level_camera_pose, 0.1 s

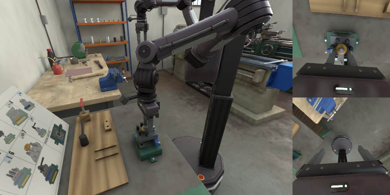R -30 123 1052, 0 100 0, 34 0 94, 110. L -6 371 451, 0 100 0, -34 0 94, 34. Base. Camera 481, -2 47 88, 100 3 0
R493531513500600500534500594110 L499593363500600500466500594034 B500500500

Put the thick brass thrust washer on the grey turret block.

L498594363500600500466500594000
